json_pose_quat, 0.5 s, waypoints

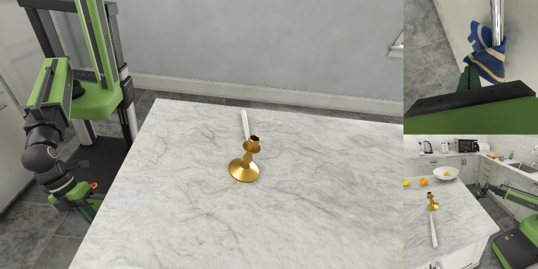R 616 394 726, 20 43 -88, 0 90 44, 2. Camera 880 700 1352, -77 0 -64, -6 99 9
{"arm": {"position": [0.616, 0.394, 0.726], "rotation": [0.099, 0.024, 0.969, 0.224], "gripper": 0.002}}

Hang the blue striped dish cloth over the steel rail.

{"arm": {"position": [0.617, 0.393, 0.672], "rotation": [0.103, 0.024, 0.967, 0.233], "gripper": 0.000}}
